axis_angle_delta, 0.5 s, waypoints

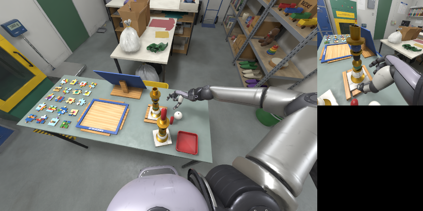R 467 -111 167, -27 62 -74, 92 40 0, 37, tips 12 5 104, 13 73 105, 5 36 62, -8 34 55. Base. Head -5 57. Camera 121 -9 680, 55 -5 -83, -9 -100 0

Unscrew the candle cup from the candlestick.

position: 1.8 4.7 10.7; rotation: 0.32 0.05 -0.95 30.3; gripper: 3.7; thumb: 0.0 0.0 0.0; index: 0.0 0.0 0.0; middle: 0.0 0.0 0.0; ring: 0.0 0.0 0.0
base: 0.0 0.0 0.0
head: 0.1 -0.2
